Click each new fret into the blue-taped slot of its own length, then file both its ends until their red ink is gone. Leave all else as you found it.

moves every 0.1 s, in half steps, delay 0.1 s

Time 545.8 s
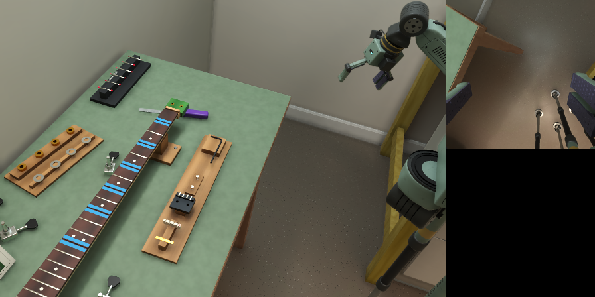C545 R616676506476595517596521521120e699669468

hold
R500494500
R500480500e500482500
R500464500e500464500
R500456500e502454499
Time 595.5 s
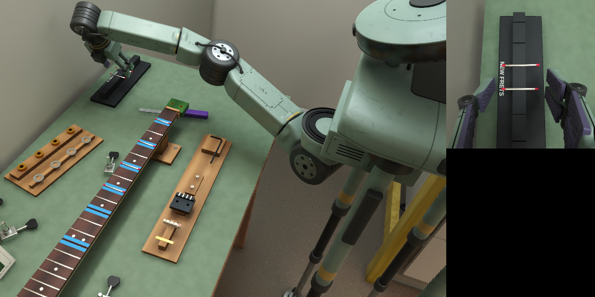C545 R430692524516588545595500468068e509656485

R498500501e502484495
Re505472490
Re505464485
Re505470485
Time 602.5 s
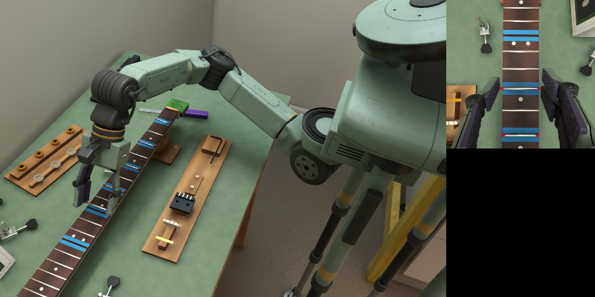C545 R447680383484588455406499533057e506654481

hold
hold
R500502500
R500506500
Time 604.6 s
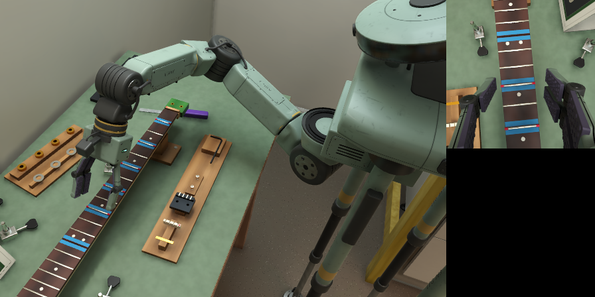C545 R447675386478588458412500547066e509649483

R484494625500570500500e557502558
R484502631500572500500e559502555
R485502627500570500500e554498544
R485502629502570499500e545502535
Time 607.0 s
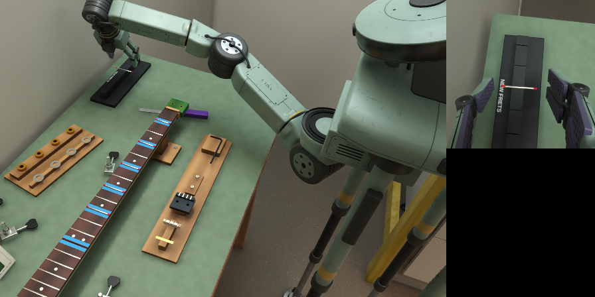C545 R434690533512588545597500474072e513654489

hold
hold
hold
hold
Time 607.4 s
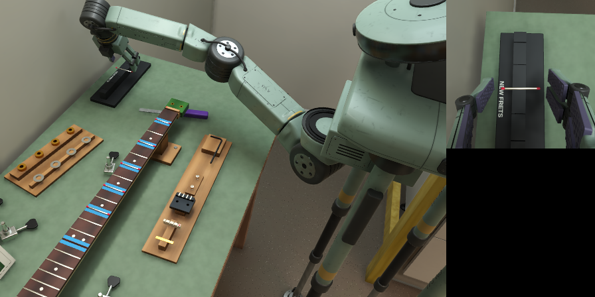C545 R433692533514588546595500470072e512655489

Re501486496
Re503474490
Re502470487
Re502472487
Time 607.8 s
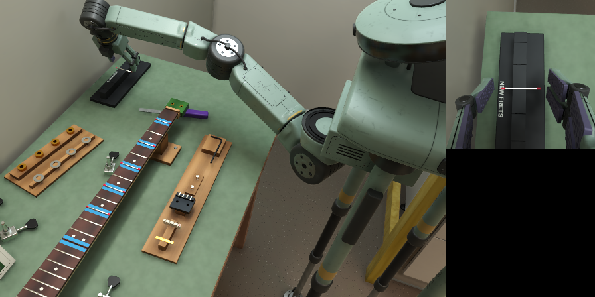C545 R433692533514588546595500470072e512653488

Re498470484
Re498472484
hold
hold
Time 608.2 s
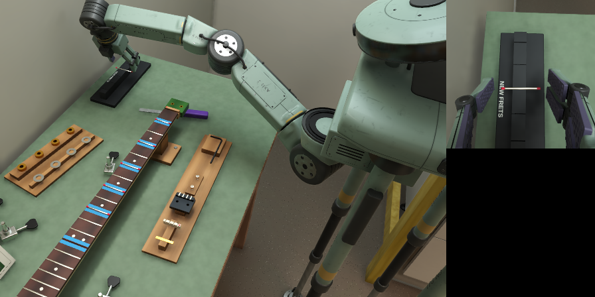C545 R433692533514588546595500470072e512646484

hold
hold
R500508500
R500518500
R500524500
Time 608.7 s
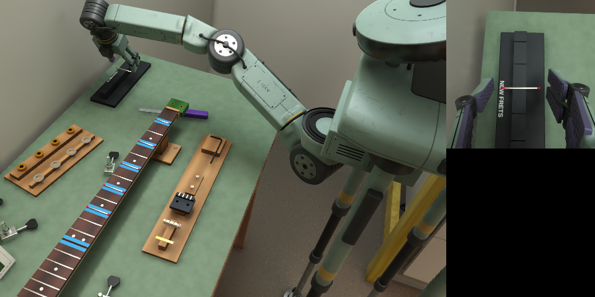C545 R433693533514588546595500470072e512646484

R500520500
R500514500
R500508500500500500486
hold
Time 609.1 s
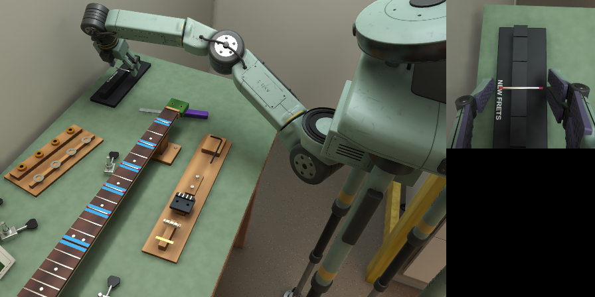C545 R433697533514588546595500470071e513648486

hold
hold
R500496500
R500480500500496500500
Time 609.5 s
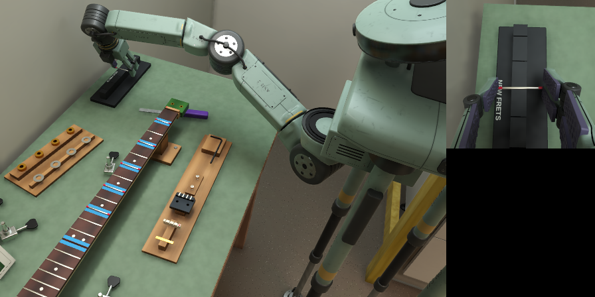C545 R433697533514588546595500470060e513648486

R499458496500490500500
R500434483500474500500e529466509
R501418461498458501500e549460523
R502414431498446501500e560468536
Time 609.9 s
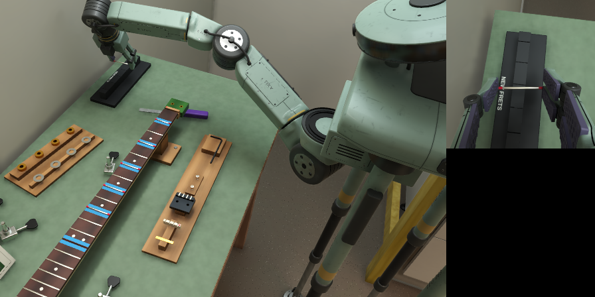C545 R433687531508588547599500483060e515644486

R502418401499438498500e557484539
R501432380500434500500e550492537
R504448371500436500500e537504531
R505472368500438500500e525508523
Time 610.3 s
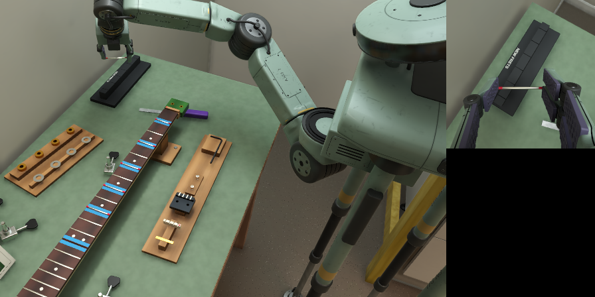C545 R434670506484588546595500532060e529639495

R503490363499436498500e519506517
R503502356499434498500
R503504356497436499500
R505506356497436499500e483530506
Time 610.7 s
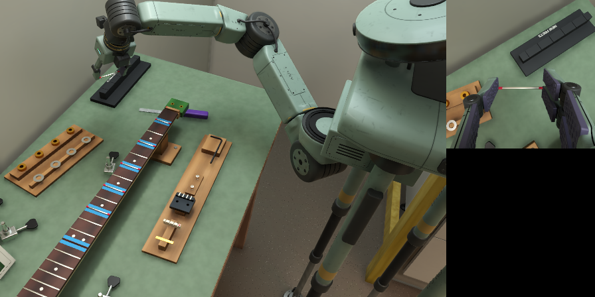C545 R435669482468587537575500566060e532640497

R504504360497436497500e469542503
R503504356497434497500e464536494
R503502358499434498500e465520487
R505502357500434500500e462518482
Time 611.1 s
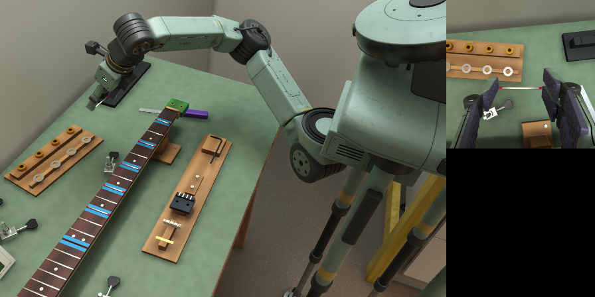C545 R435669453456588519538500592060e528645497

R506502355497432499500
R505504357497432499500
R506502359499432498500
R506502355500432500500
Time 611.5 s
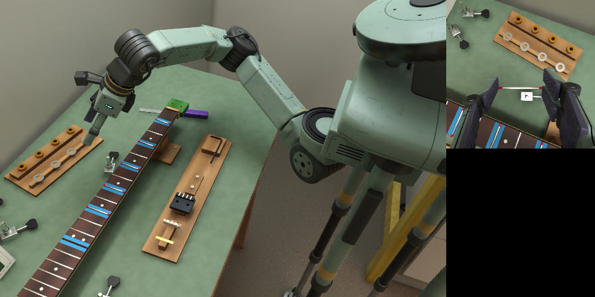C545 R437669419453588493484499599060e516649490

R506500359498434501500
R507502357497432499500
R507500357497430499500
R508500359500432500500e436524419
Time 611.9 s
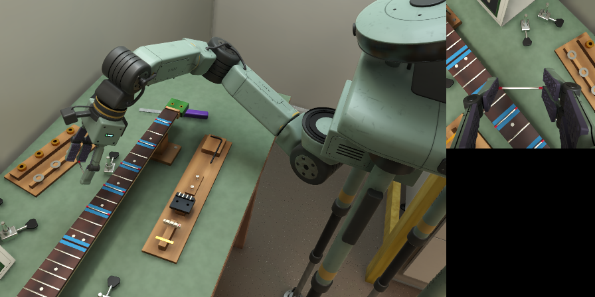C545 R438669394460588475446500584060e508652482

R509504361498432501500
R508522376498436501500
R507542402498442501500
R505552443498456501500
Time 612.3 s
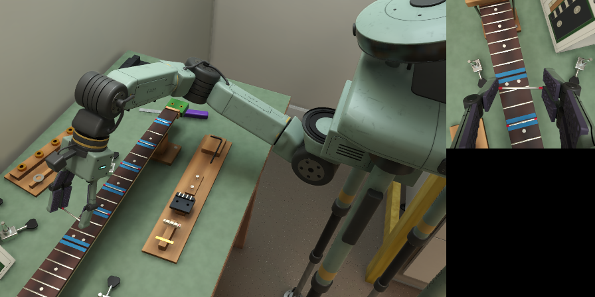C545 R440672367476588459414500550060e495656465

R503552478500470500500
R499532498500484500500
hold
hold
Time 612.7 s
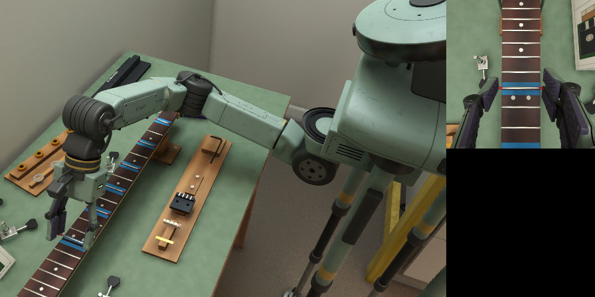C545 R440680362485588455405500532060e492664460

hold
Re504492505
Re513468512
Re517452513
Re521444511
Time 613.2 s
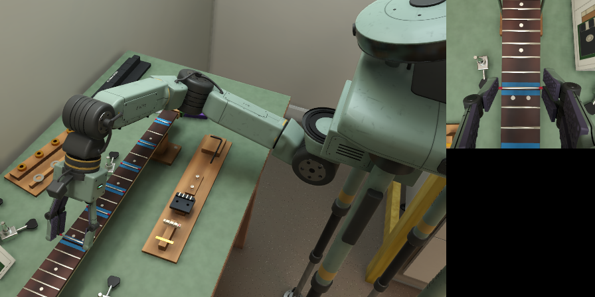C545 R440680362485588455405500533060e493661461

Re523446511
hold
hold
hold
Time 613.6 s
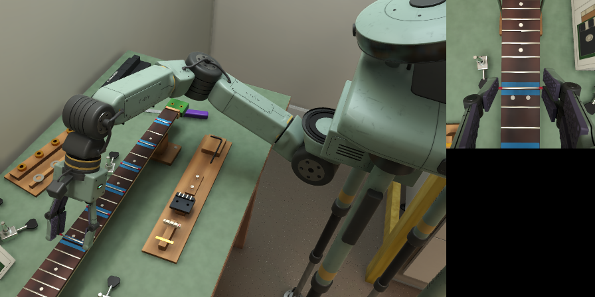C545 R440680362484588455406500533060e496651463

R500504500
R501506502
R501512502
R500518500
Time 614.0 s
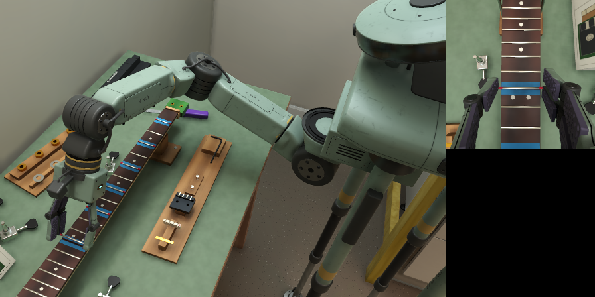C545 R440681362484588455406500533060e496652463

R499518498
R500514500
hold
R500504500
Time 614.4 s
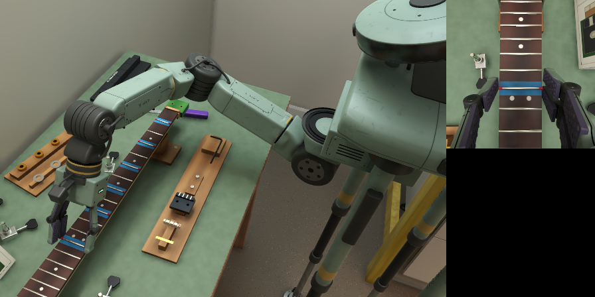C545 R440684362484588455406500533060e496653464

hold
hold
R500504500500500500509
hold
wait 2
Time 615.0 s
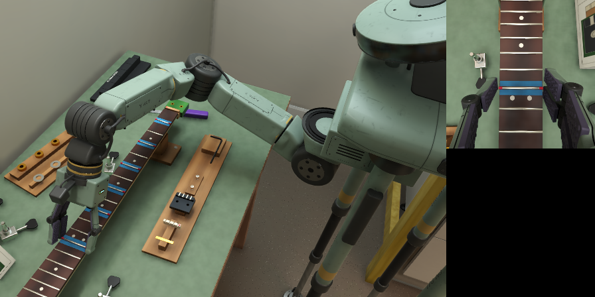C545 R440684362484588455406500533066e496654464

R500490500500502500500
R498478501501506497500
R500472500504520494500
R500478500506540487500e503468478
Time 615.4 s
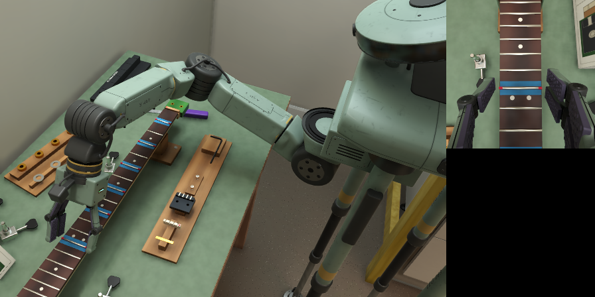C545 R440682362484588455406501535069e496652463

R500484500508558482460e497476469
R499486503510566479460e490488461
R500486500511566479460e485498452
R499488496511566479460e484496444
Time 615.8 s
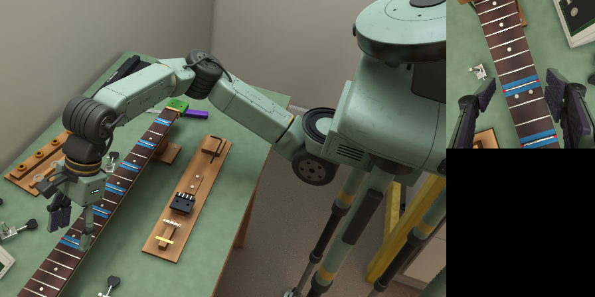C545 R440679363481592467425508565064e496648458

R498498494511568479460e489486442
R498506494511566479460
R499512498511568479460
R500514500510566479500
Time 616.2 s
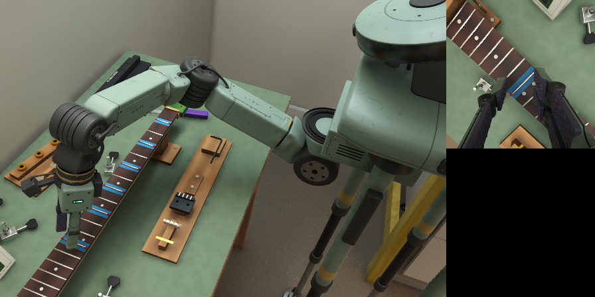C545 R440678362483597483465510593031e494645446

R501516502510564479500
R501516502510564479500
R502514499510556481500
R502510499508542486500
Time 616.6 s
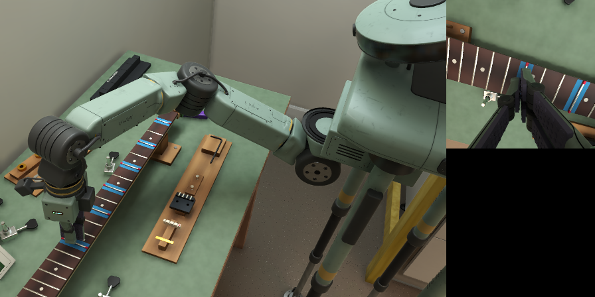C545 R440681362494600495511505599000e493643437

R500508500505528492500
R501512502
R501512502
hold
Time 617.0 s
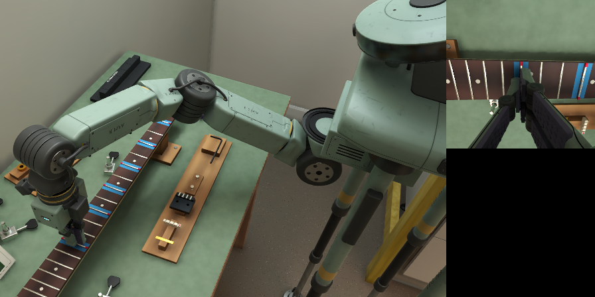C545 R440683362500600500533500594000e492644432

hold
R500502500
R500504500
hold
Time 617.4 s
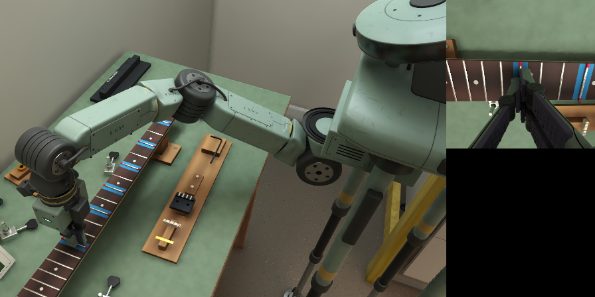C545 R440684362500600500533500595000e492644432

hold
R500510500
R500516500
R499522498
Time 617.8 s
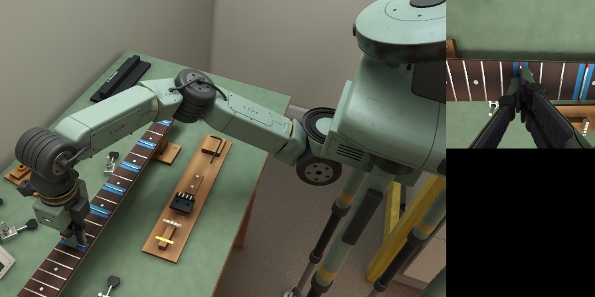C545 R440684362500600500533500594000e492644433

R497528499
R497532499
R500534500
R500536500
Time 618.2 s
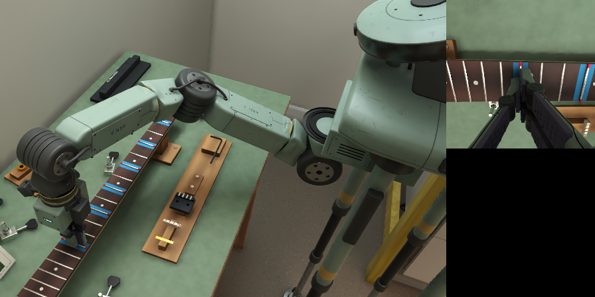C545 R440684362499600500533501594000e492644433

R500536500501500497500
hold
hold
R499520498
R500506500
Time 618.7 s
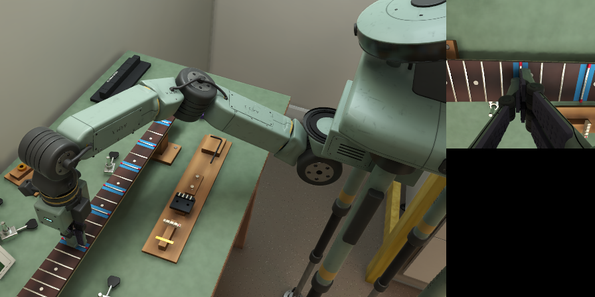C545 R440684362499600499533501594000e492644433

R501494502
R504482511
R515478541
R527486573
